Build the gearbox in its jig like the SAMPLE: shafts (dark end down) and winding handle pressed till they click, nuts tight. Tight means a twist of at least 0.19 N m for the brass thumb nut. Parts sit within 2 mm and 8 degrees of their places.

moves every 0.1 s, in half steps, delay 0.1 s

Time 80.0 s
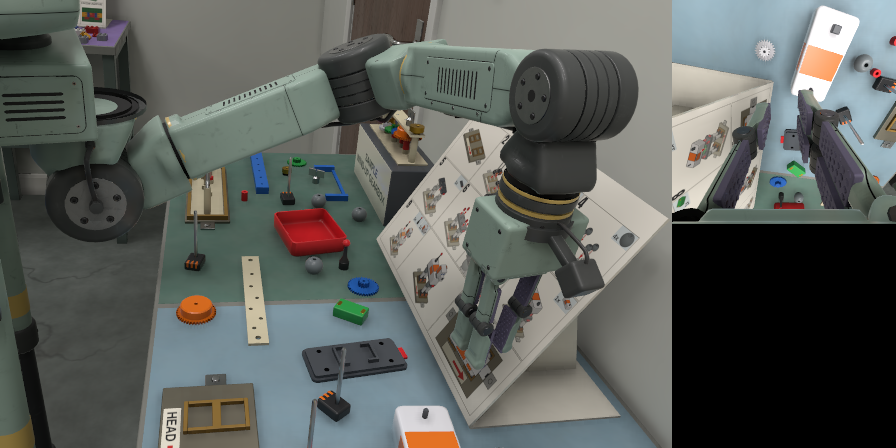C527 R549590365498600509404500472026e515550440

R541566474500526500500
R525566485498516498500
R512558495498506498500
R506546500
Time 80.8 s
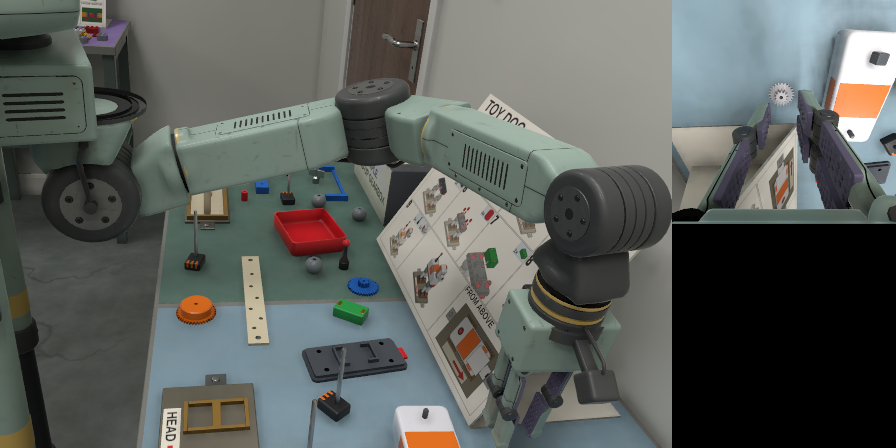C527 R556608361498600509401499486026e519559437

hold
R504518502
R506534504
R504540504498498500500
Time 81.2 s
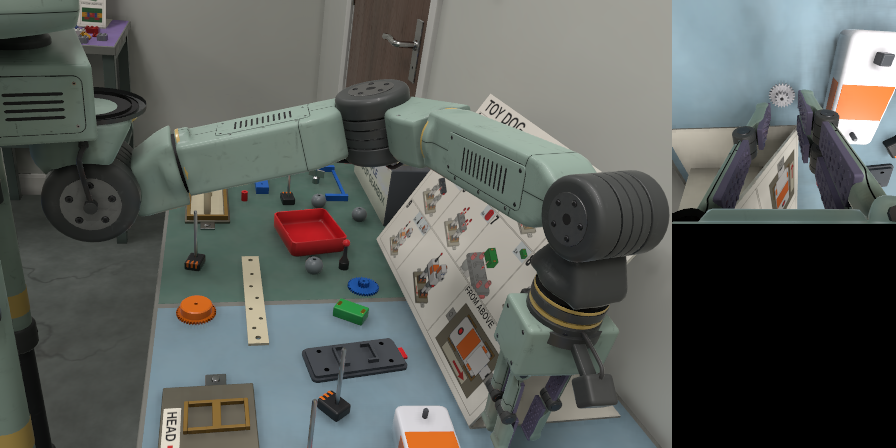C527 R556612361498600509401500486026e519561437

R502536502
R500530502
R500522500
R500512500
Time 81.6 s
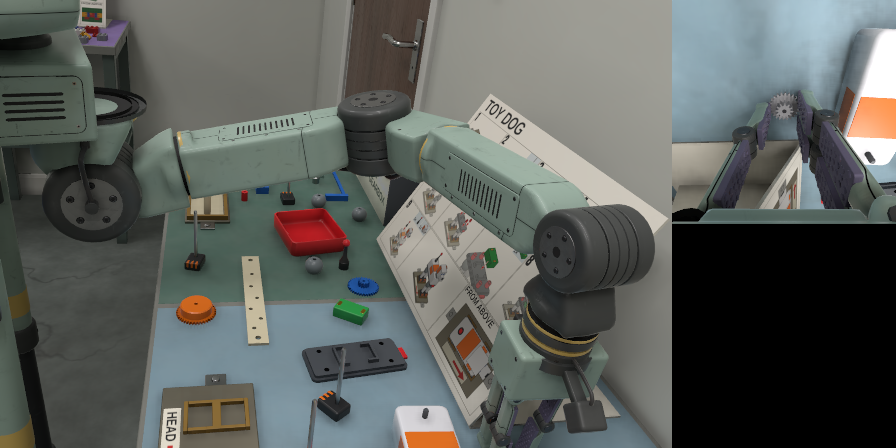C527 R557618362498600508401500485026e520564439

R500504500500500500474e502508500
Re502506498
hold
hold
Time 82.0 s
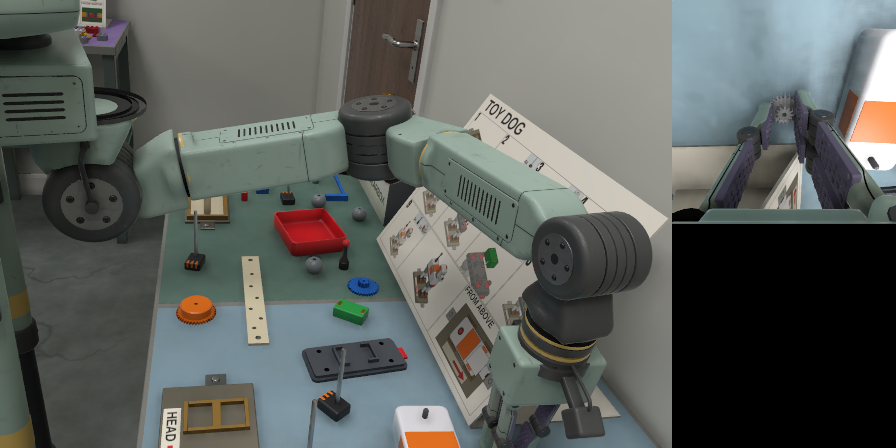C527 R557619362498600508401500485013e520565439

hold
R500500500
hold
hold
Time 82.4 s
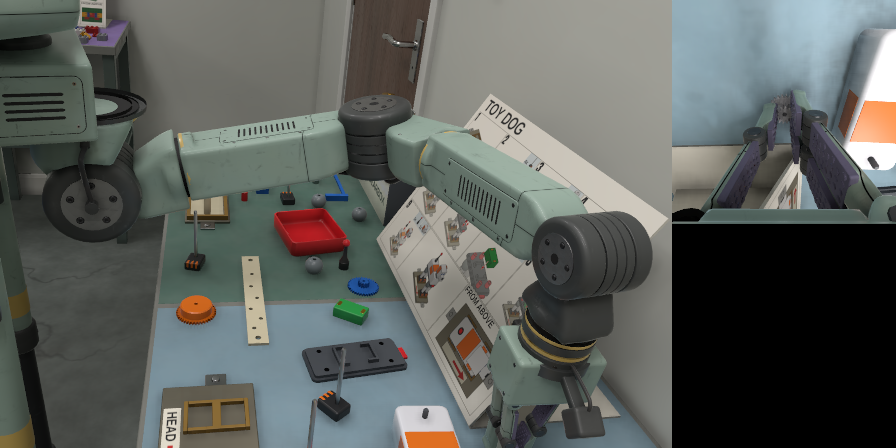C527 R557619362498600508401500485012e520565439

R500496500
R498480496
R492460490500498500500
R477434477500492498500
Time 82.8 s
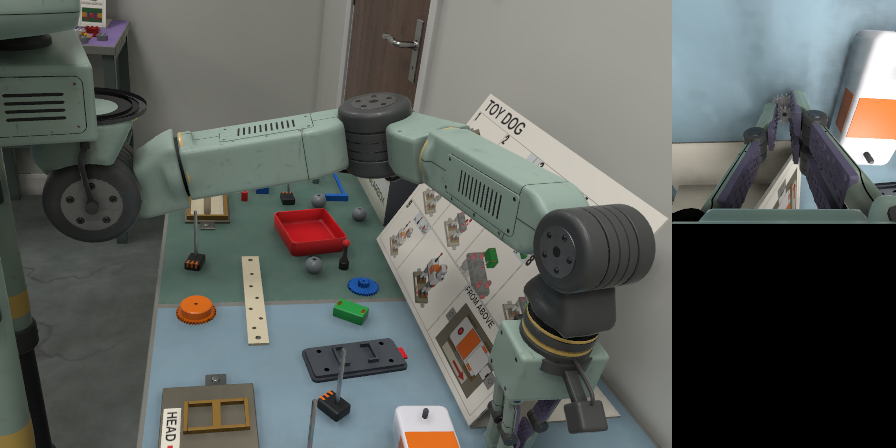C527 R556614361498600508401500484011e520563438

R461418472500488498500
R442412493502488500500
R431418523500486500500
R427434557500486502500
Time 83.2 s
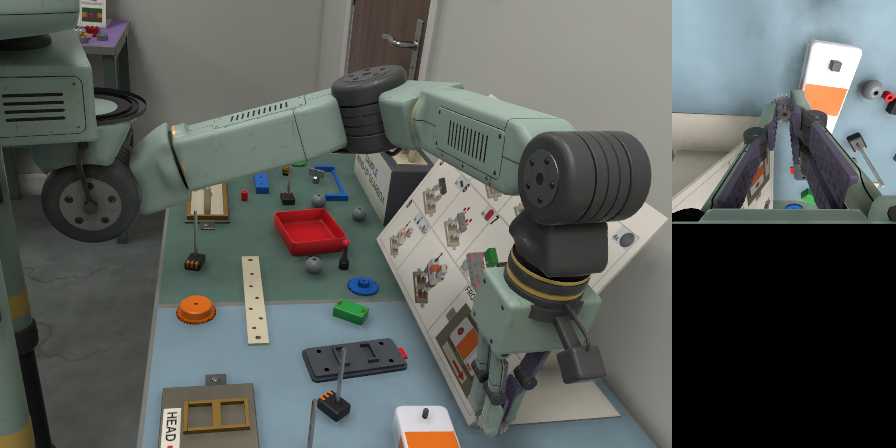C527 R544596360500600508403502475011e516552439

R430452583500490502500
R433468599500492502500
R437480605502494504500e457498602
R441486611502496504500e453508602
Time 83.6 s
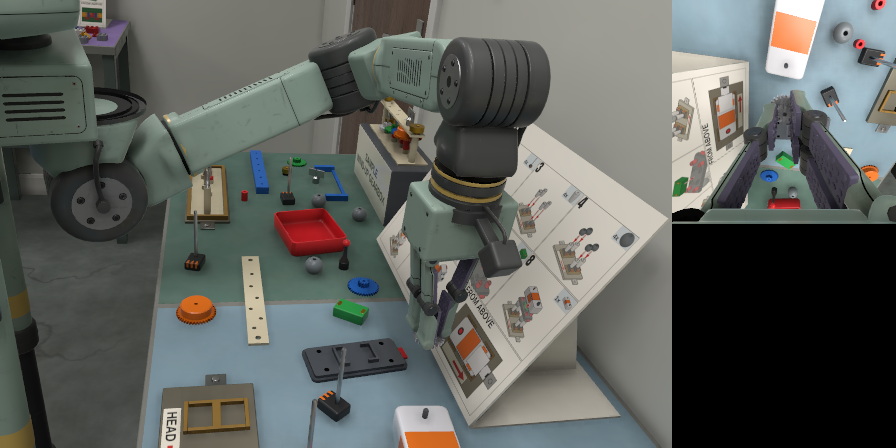C527 R530588379499600508405502469011e508548459

R443490614502496502500
R443494616502496502500
R447496612e413494598
R447498614500498504500e402496596
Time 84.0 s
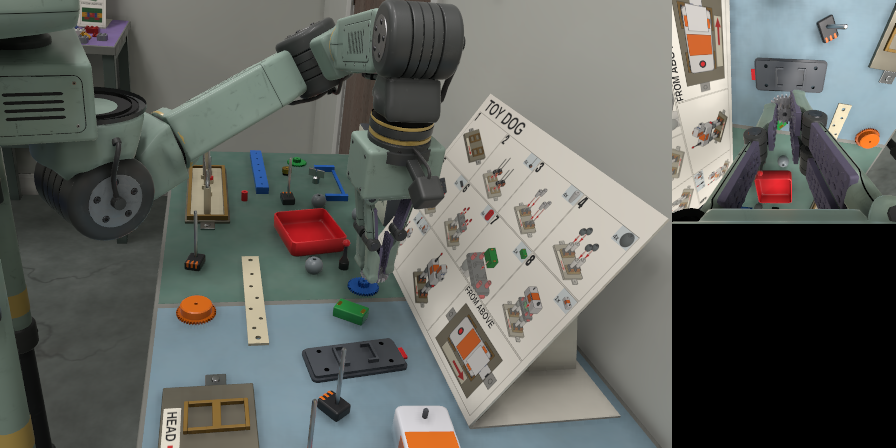C527 R518586404499600508406502467011e492549482

R447498612500496502500e392500589
R449500614e380502581
R449500614502498502500e365496570
R447502614e357500560
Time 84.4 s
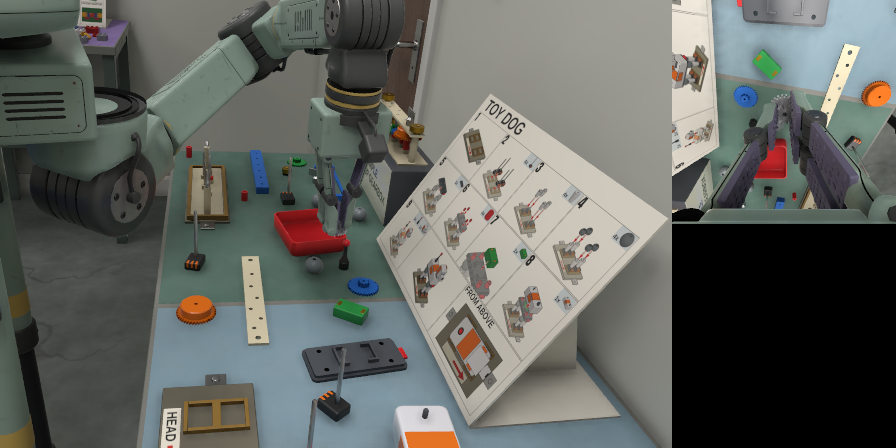C527 R506586428498600508406501465011e466550500

R445502616e348502547
R445504616500498502500e340502531
R445504612e339500513
R445504610502498502500e344496495
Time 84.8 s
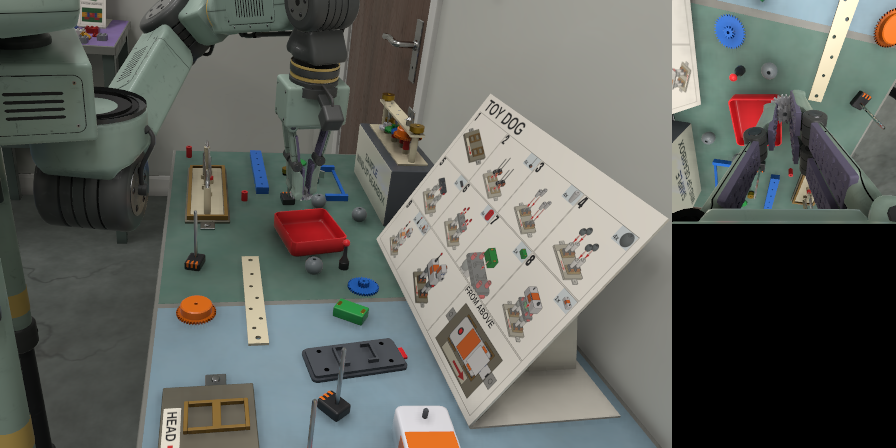C527 R494587452498600507407501464011e432551507

R443502614e347494479
R441502611e357498468
R441504609500498500500e376506462
R437504611500496500500e384504455
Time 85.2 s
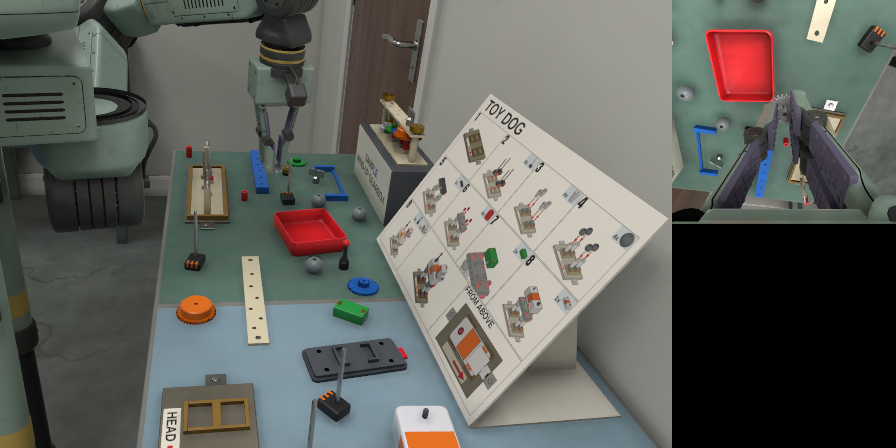C527 R482587476497600507407500462011e401551501

R435504605e398494445
R431504607502498502500e410498446
R429504605502496500500e424500447
R429508599502496500500e436502453
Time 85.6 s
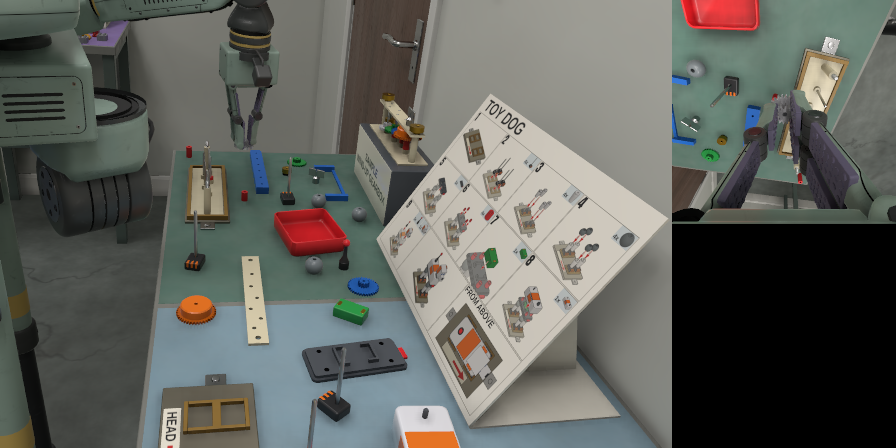C527 R469588496497600507408500461011e385551493

R426512595e448516464
R432518581502498500500e457510466
R441524567502496500500e466498464
R458532546e475504477
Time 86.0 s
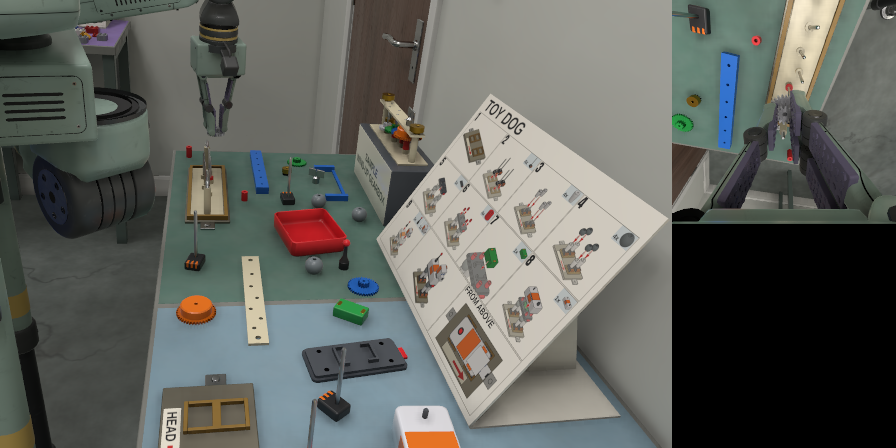C527 R452592516497600507409500458011e372553482

R475540525
R491536512
R498526504
hold
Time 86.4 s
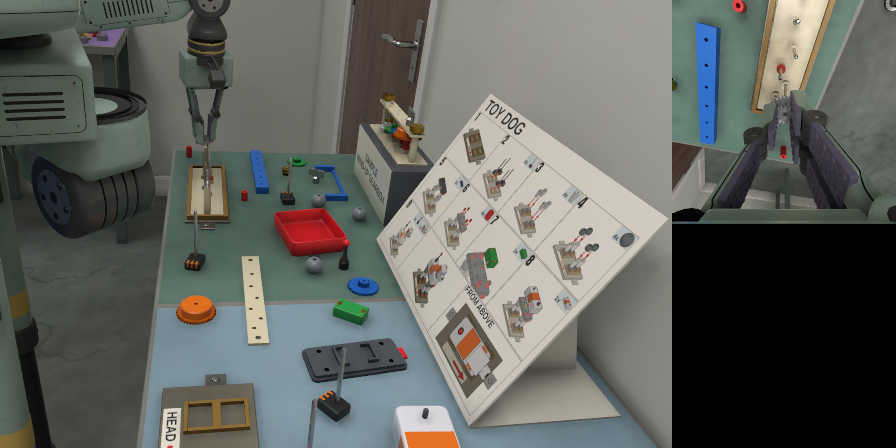C527 R449599520497600508409500458011e369556481

R500504500
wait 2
R500504500498500498500
R500508500494500498500
R498510500492500496500
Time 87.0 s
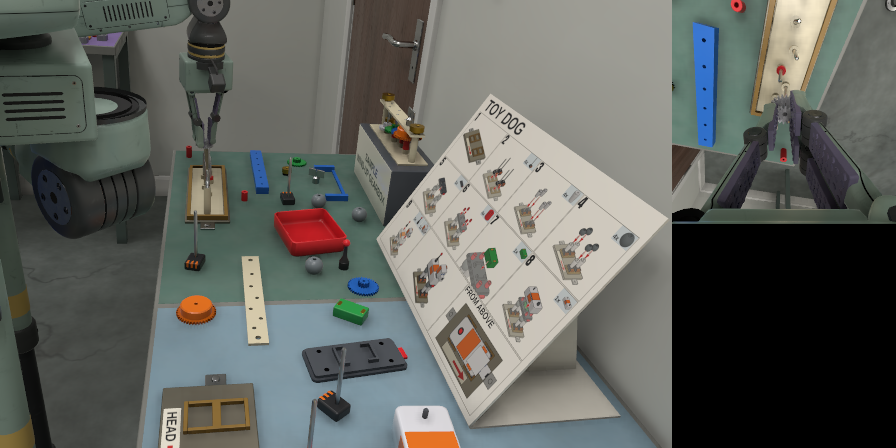C527 R449600520497600507409501458011e369557481

R498510500494500496500
R498510500
R500510500
R500510500
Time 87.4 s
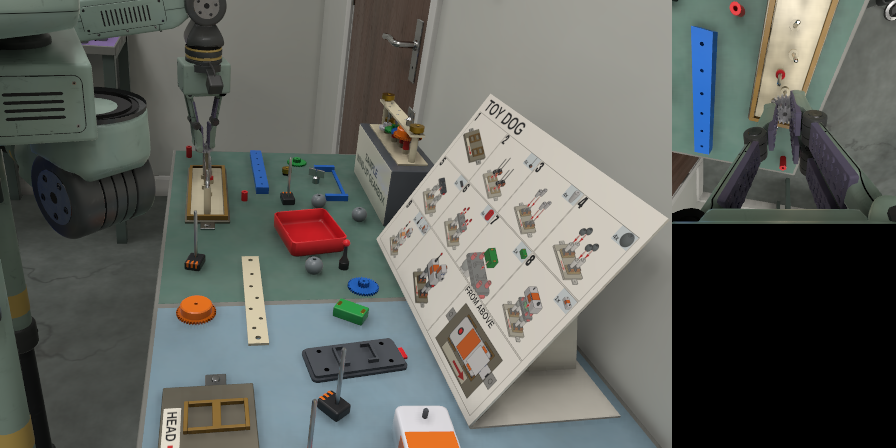C527 R449602520500600503409501458011e368560481

R500512500
R500520500
R500528500
R500530500
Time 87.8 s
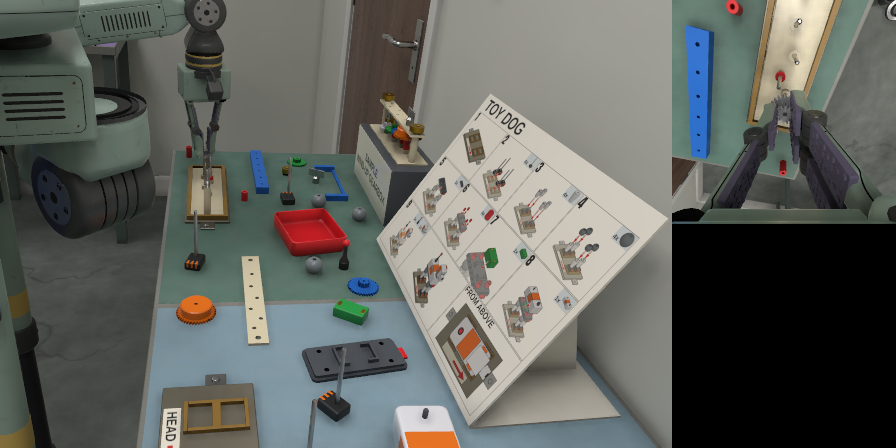C527 R449606520500600503409501458011e368562482

R500528500
R500524500
R500522500
R500518500
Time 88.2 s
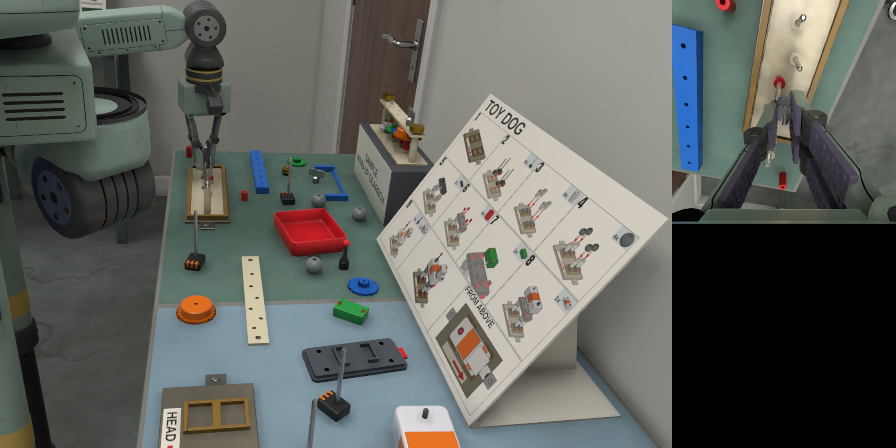C527 R449611520500600503409501458011e367564482

R500514500
R500508500
hold
hold
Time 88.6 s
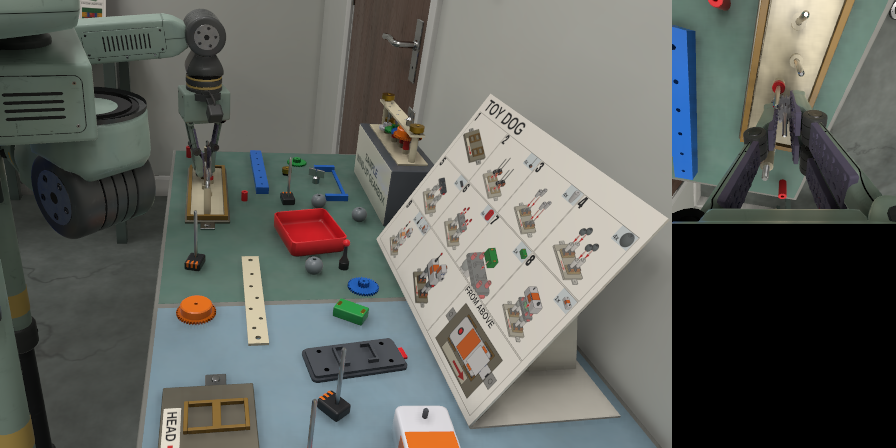C527 R449614520500600503409501458011e367566482

R500502500500500500510
R500502500500500500508
hold
hold
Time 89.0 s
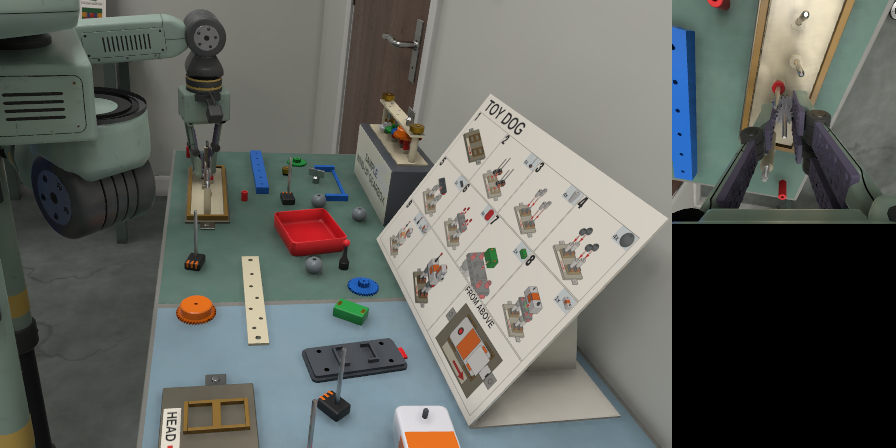C527 R449615520500600503409501458019e367566482

R500488500
R500470500
R500454500
R500444500
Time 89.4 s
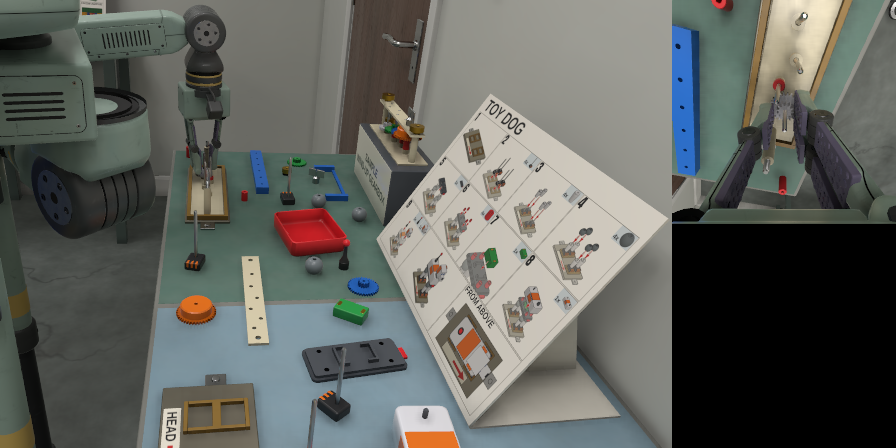C527 R449610520500600503409501458019e367563482

R512442495498506500500
R531450483498516502500
R555456470498528502497
R576458461498538502500
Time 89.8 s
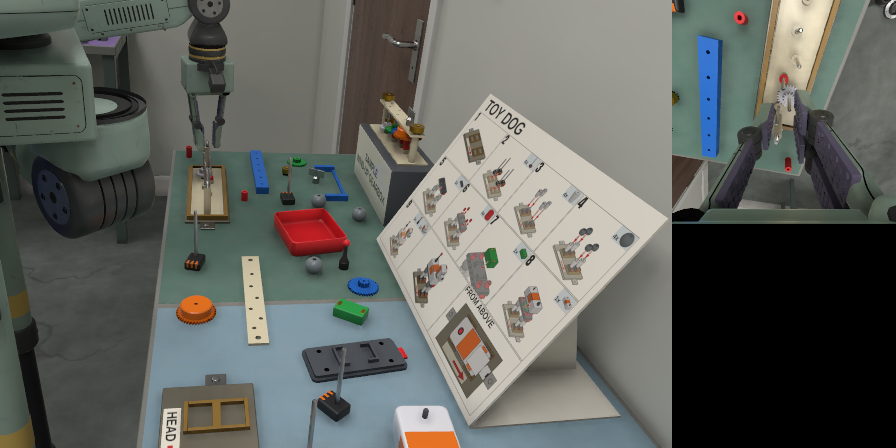C527 R453599517499600503406500465019e373557485

R588460456498542500500e564472543
R590468454498542500500e570472541
R592472450498540500500e576476541
R594474448498540500500e582476540
